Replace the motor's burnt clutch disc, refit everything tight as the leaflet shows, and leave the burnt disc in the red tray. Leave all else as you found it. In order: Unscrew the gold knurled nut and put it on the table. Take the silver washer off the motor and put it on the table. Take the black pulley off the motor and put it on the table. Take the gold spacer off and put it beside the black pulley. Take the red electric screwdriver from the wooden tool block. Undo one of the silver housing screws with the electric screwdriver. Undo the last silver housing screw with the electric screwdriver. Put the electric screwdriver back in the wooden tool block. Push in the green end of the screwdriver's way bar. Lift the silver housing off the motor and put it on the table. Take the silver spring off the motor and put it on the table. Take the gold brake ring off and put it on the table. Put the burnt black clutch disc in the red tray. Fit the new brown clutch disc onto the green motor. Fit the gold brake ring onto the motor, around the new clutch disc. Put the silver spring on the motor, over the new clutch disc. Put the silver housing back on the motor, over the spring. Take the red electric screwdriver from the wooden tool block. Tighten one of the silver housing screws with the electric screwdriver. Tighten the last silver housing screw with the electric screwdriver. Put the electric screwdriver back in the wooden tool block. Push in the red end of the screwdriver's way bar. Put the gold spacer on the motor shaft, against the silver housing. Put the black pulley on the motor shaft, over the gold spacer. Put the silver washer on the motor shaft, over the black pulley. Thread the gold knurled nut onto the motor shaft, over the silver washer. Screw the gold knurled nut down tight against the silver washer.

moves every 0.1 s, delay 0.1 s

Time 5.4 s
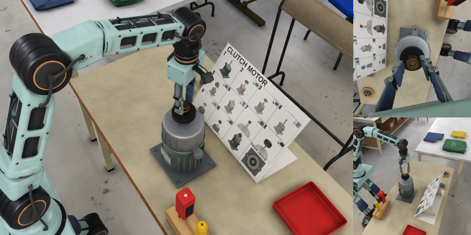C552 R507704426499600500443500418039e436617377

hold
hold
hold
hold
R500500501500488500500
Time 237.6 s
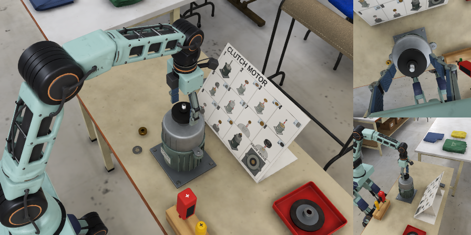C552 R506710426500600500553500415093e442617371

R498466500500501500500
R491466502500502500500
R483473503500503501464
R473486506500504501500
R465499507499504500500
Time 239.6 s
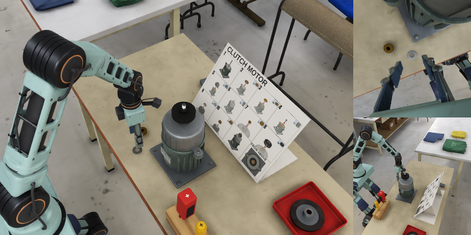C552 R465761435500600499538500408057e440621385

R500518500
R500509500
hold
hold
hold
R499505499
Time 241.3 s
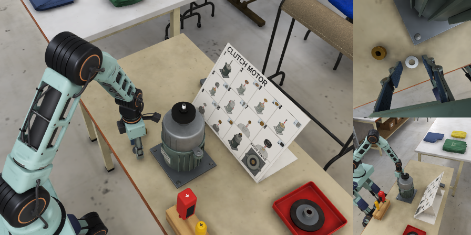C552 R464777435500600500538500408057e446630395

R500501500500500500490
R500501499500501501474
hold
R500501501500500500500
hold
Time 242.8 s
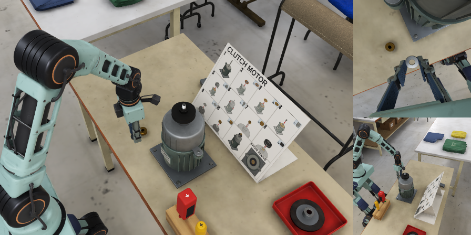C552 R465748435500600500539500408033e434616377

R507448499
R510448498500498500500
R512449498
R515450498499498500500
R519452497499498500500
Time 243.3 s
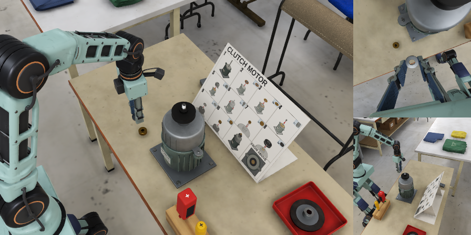C552 R470722434500600501542500409033e427611368

R524454496500498500500
R530458494500497501500
R538465493499496500500
R545475492499496500500
R547485491500496500500
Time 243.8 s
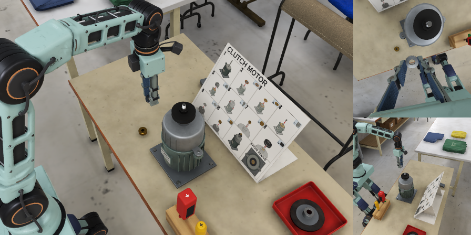C552 R484698431500600500547500412033e428610365

R547494491500496500500
R539500493500496499500
R526502495500497499500
R514501497
hold
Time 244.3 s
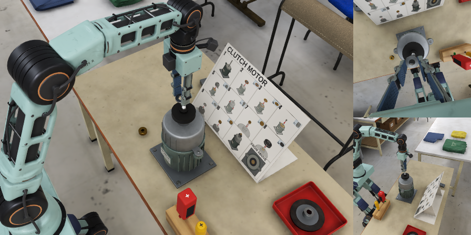C552 R505695426499600500553500415033e439615369

hold
hold
hold
hold
R500506500
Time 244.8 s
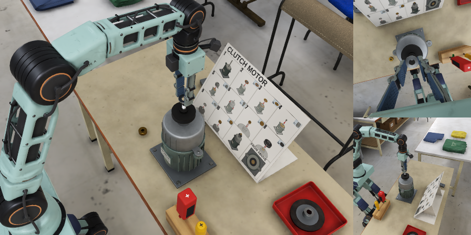C552 R506695426500600500553500415033e440615369

R500513500
R500515500
R499514500
R499513500
R500511500
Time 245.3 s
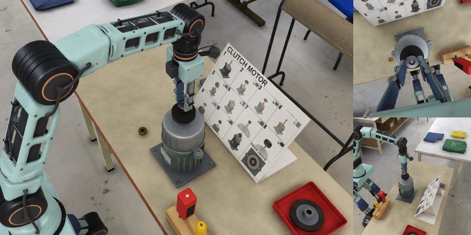C552 R506701426500600500553500415033e441616370

R500510500
R500508500
R500505500
R500502500
hold
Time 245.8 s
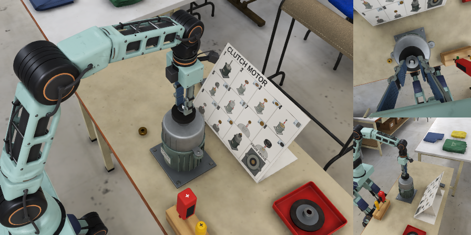C552 R506705426500600500553500415033e441616370

hold
R500502500500500500521
hold
hold
hold
hold
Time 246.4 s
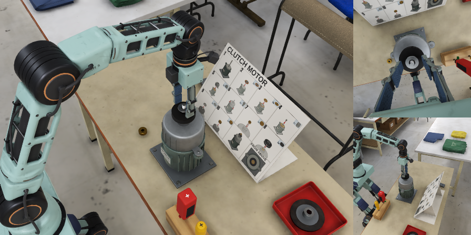C552 R506706426500600500553500415054e441616370

hold
R500497500
R500490500
R499483501500497500500
R497477502500493500500
R492476506500489500497
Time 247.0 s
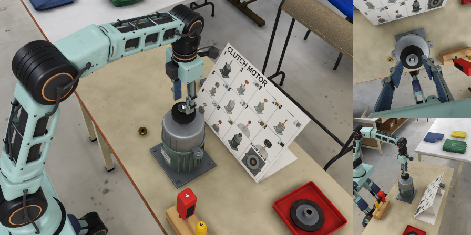C552 R506700426500600500556500417054e440615370

R484479513500486500500
R476489520500484500500
R470499525500484500500
R466511526500484500500
R466522527500485500500
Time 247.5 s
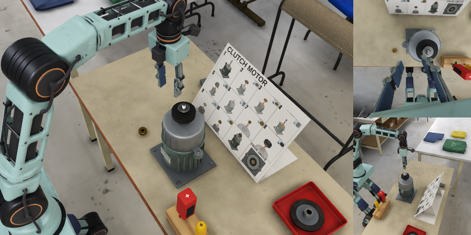C552 R494694436500600500576500435051e437614370

R468530525500487501500
R471537523500488501500
R475541520500489500500
R479543517500490500500e509508511
R482545515501491500500
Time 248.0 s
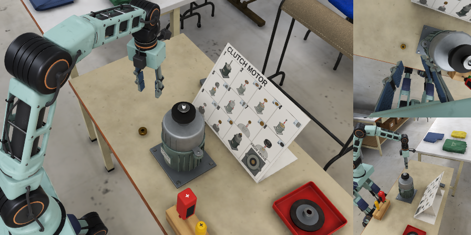C552 R478713449500600499590499456051e436616376

R485548511501492500500
R486549510501492500500
R489550508500492500500
R493550506500493500500
R494551505501494500500
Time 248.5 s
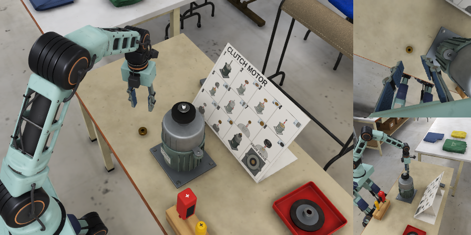C552 R471740455500600499595500470051e442622385

R495549504501494500500
R497546502501495500500
R499537501501496500500
R500524500500497500500
R500513500
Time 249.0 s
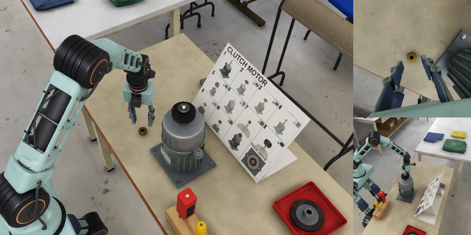C552 R469764456500600499598500480051e449633395

R500505500
hold
hold
hold
R500506499
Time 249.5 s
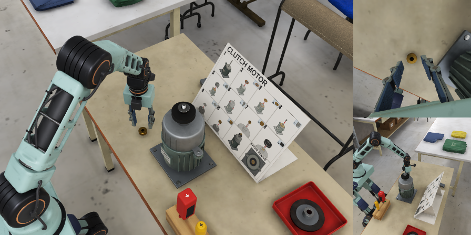C552 R469766456500600499598500480051e450634397

R499513499
R498519499
R498521499
R499517500
R500511500
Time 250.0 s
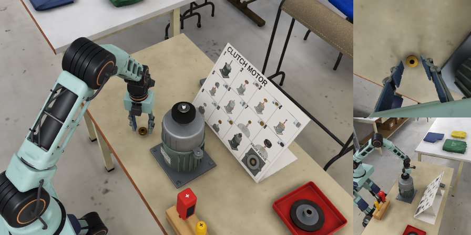C552 R468775456500600499598500480051e452638400

hold
R500501500
R500500500501500500469
hold
R500500499
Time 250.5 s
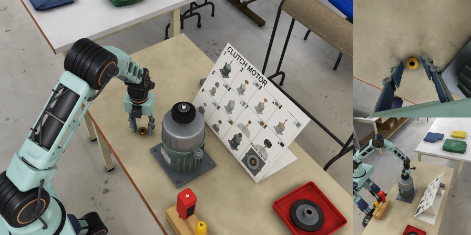C552 R469776456500600500598500480049e452640401

hold
hold
hold
hold
hold
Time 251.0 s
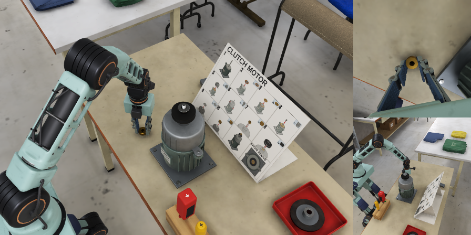C552 R468776455500600500598500480029e452639401

R500499500
R500493500
R500485500500499500500
R501472500500496500500
R501460500500493500500
R502451498499491500500
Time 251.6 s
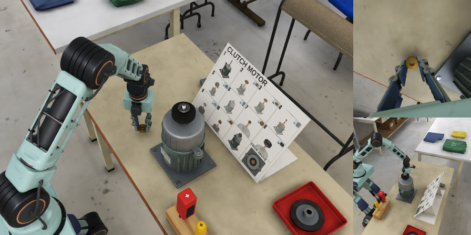C552 R469770456500600500598500483029e451636397

R503449497499490500500
R505449496500489500500
R507448495500489500500
R509449494499489501500
R511450493499488501500
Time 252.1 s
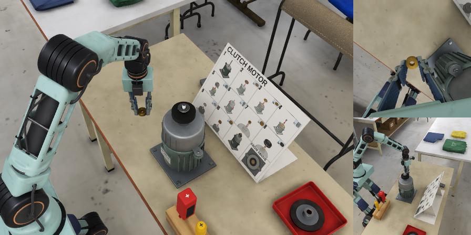C552 R471742454501600501600499502029e445624384

R513450491500487500500
R515451488500487500500
R518453486499487500500
R522455484499486500500
R525458482500484500500
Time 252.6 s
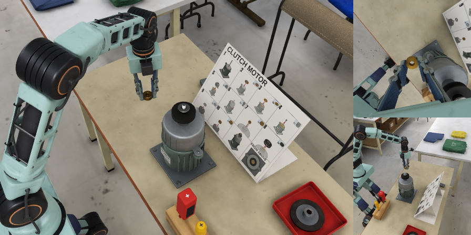C552 R479715448500600500597500526029e441617373

R528462479500483500500
R533470475500483500500
R536476472499483500500
R536485472499484500500
R534493475500485500500
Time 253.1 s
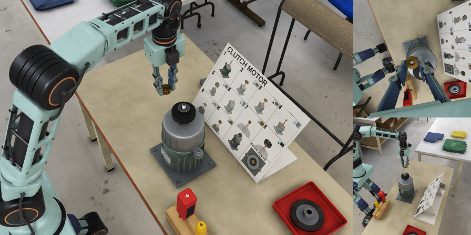C552 R495696435500600500584500555029e442615366

R525499481500489500500
R516501488500493499500
R507501495
hold
hold
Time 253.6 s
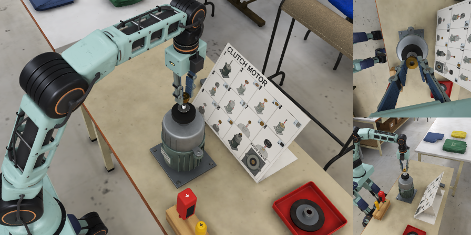C552 R506694426500600500573500569029e446616363

hold
hold
R500505500
R500510500
R501512500
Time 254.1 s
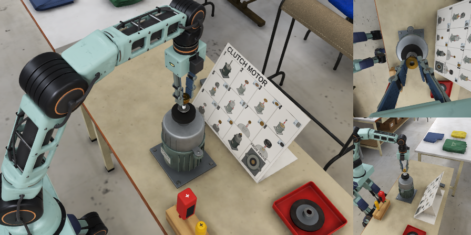C552 R506696426500600500573500569029e446616363

R501511500
R500510499
R500508499
R500505500
R500505500
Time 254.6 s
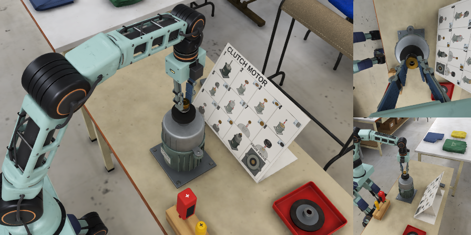C552 R507701426500600500573500569029e447617363

R500503500
hold
hold
R501501499500522500500
R501501499500545500500
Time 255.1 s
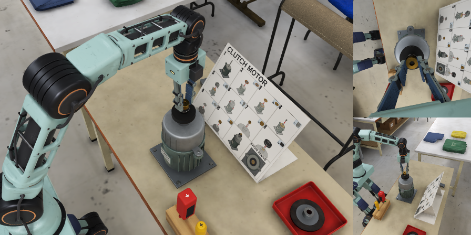C552 R507702426500600500575500566029e447617363

R501501499500553500500
R501501499500553500500e498500504
R501501499500553500500
R501501499500554501500
R501501499500554501500
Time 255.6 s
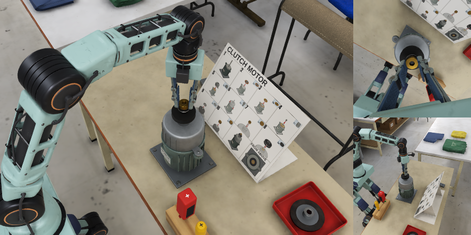C552 R506702426500600500597500474029e444616365

R501501499500554501500
R502501499500553501500
R502501499500553501500
R502501499500553500500
R502501499500554500500
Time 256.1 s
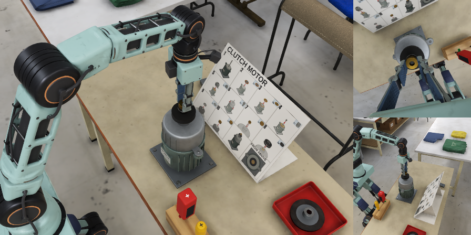C552 R506702426500600500530500405029e442616369

R502501499500554500500
R502501499500553500500
R502501499500553500500
R502501498500553501500
R502501498500553501500
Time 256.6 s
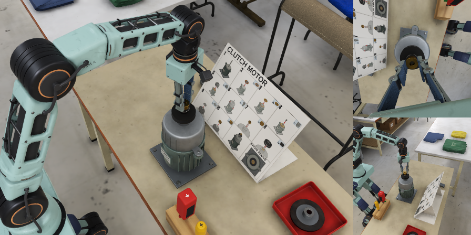C552 R506702426500600500435500424029e439616372

R502501498499553500500
R501501498499553500500
R501501498499553500500
R501501498499554501500
R501501498499550501500
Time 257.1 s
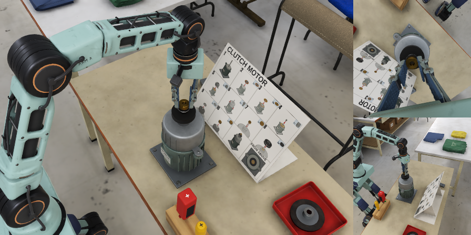C552 R506702426500600501401500513029e437616374

R501501498499532501500
hold
hold
hold
R501502498500501501513
hold
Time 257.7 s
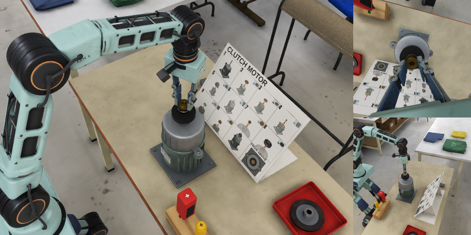C552 R506702426500600500413500549029e436616376

hold
hold
hold
hold
R500499500500487500500
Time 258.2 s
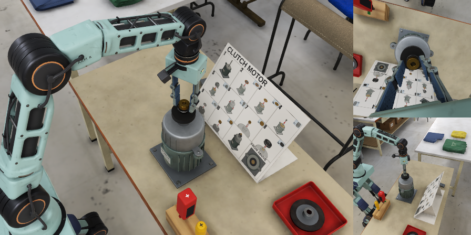C552 R507702426500600500413499550042e436616376

R500499500500465499500
R500500500500450499500
R500500500500446500500
R500500500500445500500
R500500500500445500500
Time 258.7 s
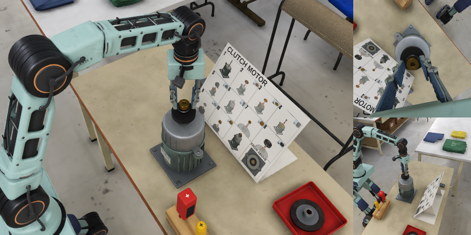C552 R507702426500600500401500486042e437616374

R500500500500445500500
R500500500500445500500e507500492
R500500500500445500500
R500500500500445500500
R500500501501445500500
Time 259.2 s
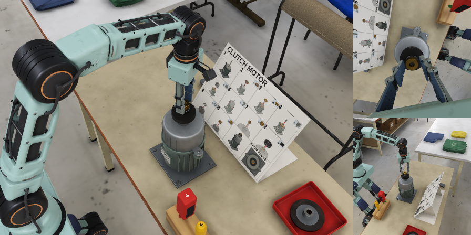C552 R507702426500600500463500407042e440616371

R500500500501445500500
R500500499500445500500
R500500500500445500500
R500500500500445500500
R500500500500445500500
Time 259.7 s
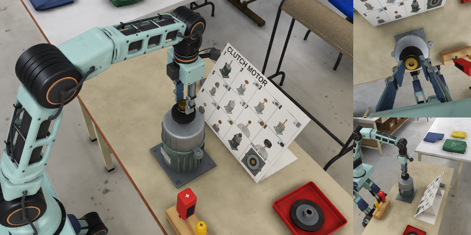C552 R507702426500600500562500421042e443616368

R500500500500445500500
R500500500500445500500
R500500500500445500500
R500500500500445500500
R500500500501445500500
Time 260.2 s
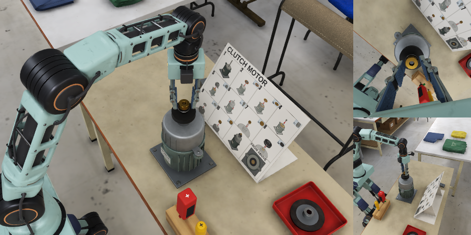C552 R507702426499600500599501514042e446617365

R500500500501445500500
R500500499500445499500e509502491
R500501500500445499500
R500500500500446500500
R500500500500445500500
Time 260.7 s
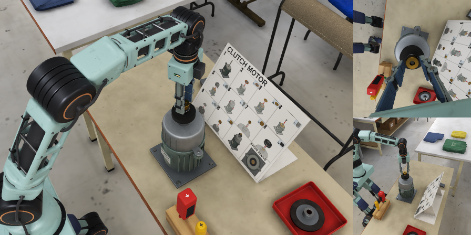C552 R507702426500600500538500593042e449618361

R500500500500457500500
R500500500500480500500
R500500500500495500500
R500500500
hold
